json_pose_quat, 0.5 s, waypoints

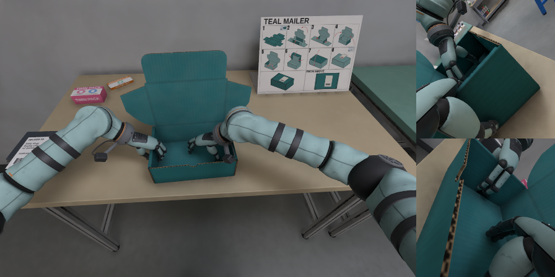R 508 12 13, 1 1 -100, 42 91 2, 81, tips 13 -5 103, 18 89 104, 3 91 105. L 491 166 23, 2 -9 -100, -13 99 -9, 4, tips 12 -33 102, 18 -49 104, 4 -50 104. Base. Head 0 42. Camera 130 -1 527, 66 0 -75, 0 -100 0
{"right": {"position": [0.508, 0.012, 0.013], "rotation": [0.005, 0.214, 0.977, 0.008], "gripper": 0.081, "thumb": [0.013, -0.005, 0.103], "index": [0.018, 0.089, 0.104], "middle": [0.003, 0.091, 0.105]}, "left": {"position": [0.491, 0.166, 0.023], "rotation": [0.007, -0.065, 0.997, -0.045], "gripper": 0.004, "thumb": [0.012, -0.033, 0.102], "index": [0.018, -0.049, 0.104], "middle": [0.004, -0.050, 0.104]}, "base": [0.000, 0.000, 0.000], "head": [-0.001, 0.734]}

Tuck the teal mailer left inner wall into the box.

{"right": {"position": [0.508, 0.011, 0.006], "rotation": [-0.001, 0.211, 0.978, -0.001], "gripper": 0.068, "thumb": [0.014, -0.006, 0.103], "middle": [0.005, 0.077, 0.108]}, "left": {"position": [0.491, 0.167, 0.011], "rotation": [0.004, -0.063, 0.997, -0.051], "gripper": 0.000, "thumb": [0.014, -0.040, 0.100], "index": [0.017, -0.045, 0.103], "middle": [0.004, -0.048, 0.103]}, "base": [0.000, 0.000, -0.001]}
